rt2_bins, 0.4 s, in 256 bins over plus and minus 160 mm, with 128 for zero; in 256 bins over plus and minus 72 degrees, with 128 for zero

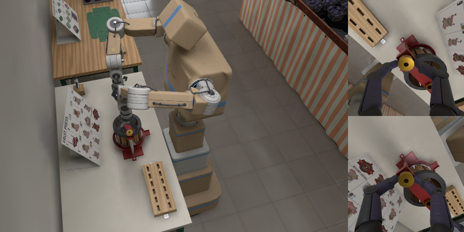R 359 -157 228, -2 0 -100, -75 66 1, 30, tips 0 -23 146, 0 24 147. L 359 73 228, 0 0 -100, 80 -60 0, 30, tips 0 24 145, 0 -23 146. Base. Camera 419 1066 1537, -19 -61 -77, -96 28 1

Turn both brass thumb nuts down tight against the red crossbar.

0 128 129 128 127 127 44 224 128 126 128 128 132 129 128 129 128 128 128 44 225 128 128 128 128 128 128 128 128 128
